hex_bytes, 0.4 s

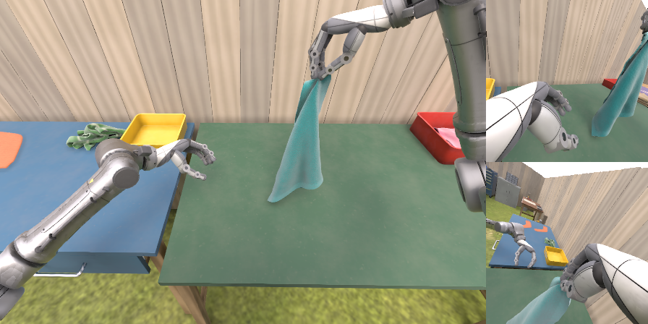R 172 201 497, -25 97 3, -79 -22 57, 0, tips 19 49 131, 23 62 136, 6 60 135, -11 55 132. L -107 463 472, 76 64 -12, -24 11 -96, 48, tips 13 -19 134, 25 -83 135, 7 -83 135, -12 -83 131. Base. Head 0 43. Camera 646, 0 68 73, 100 0 0

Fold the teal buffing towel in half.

8057DD7E385F82169BFFF8008008008008008008008008008008008008537D59C67CF9447F78AE800800800800800800800800800800800800800800800800800
